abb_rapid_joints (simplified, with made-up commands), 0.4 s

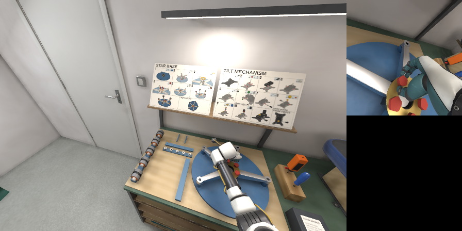R joints 15 21 75 -13 -74 67, 468 -481 108, 0 1 -100, 38 -93 -1, 28, tips 15 25 124, 23 68 125, 6 68 125, -10 43 56, -22 41 51. Torso joints 437. Base. Head -13 35. Camera 78 -24 817, 80 -18 -58, -22 -98 0
MoveAbsJ [14.9,20.7,74.6,-13.4,-74.1,67.0], v10, fine, tool0;
g_MoveTo 27.7;
Set_thumb [15.0,25.2,124.1];
Set_index [23.4,67.6,125.1];
Set_middle [6.2,68.1,124.6];
Set_ring [-10.0,43.3,56.2];
Set_little [-21.8,41.4,51.3];
Set_torso [436.8];
Set_base [0.0,0.0,0.0];
Set_head [-12.7,35.2];

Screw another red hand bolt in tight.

MoveAbsJ [9.3,25.5,81.0,-2.0,-64.7,49.4], v150, fine, tool0;
g_MoveTo 26.1;
Set_thumb [14.8,25.7,124.0];
Set_index [23.4,67.5,125.1];
Set_middle [6.2,67.8,124.6];
Set_ring [-10.0,42.3,57.2];
Set_little [-21.3,40.8,52.0];
Set_base [0.0,0.1,0.0];
